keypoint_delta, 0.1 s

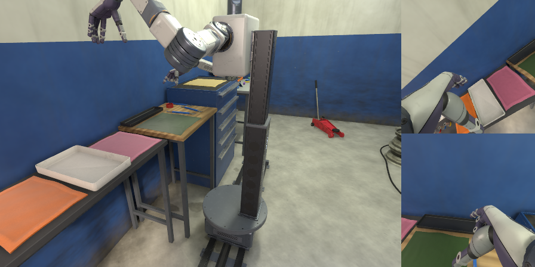R -220 276 1474, -37 82 -43, -82 -8 56, 72, tips 15 -12 123, 15 105 124, 6 44 75, -10 40 66, -21 39 60. L -322 -8 833, 0 100 0, 91 0 -42, 96, tips 15 12 123, 21 -106 124, 4 -106 125, -13 -107 122, -28 -104 102. Base. Camera 1343, -1 41 91, 100 3 0

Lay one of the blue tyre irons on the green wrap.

R519506514528523540534528533t500500500i500500501m500500500r500500500l500500500 L500500500 B500500500
